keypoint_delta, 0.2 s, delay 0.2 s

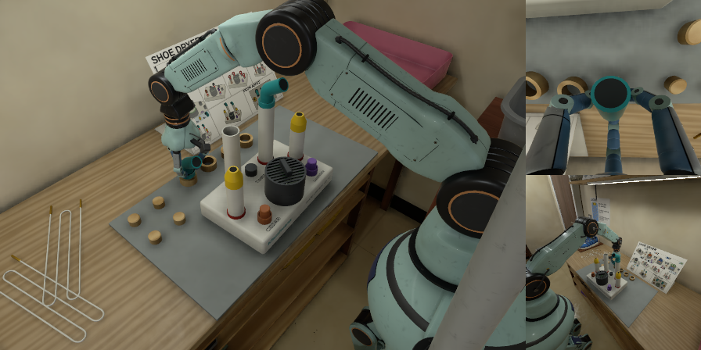R -198 697 739, 0 100 0, -94 0 -33, 29, tips 0 -24 147, 19 10 147, -19 11 147. Base. Camera 756, 0 70 71, 100 -1 0

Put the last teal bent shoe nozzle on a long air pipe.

R503432498484499494516499506t500509497i488494495m508495496 B500500500
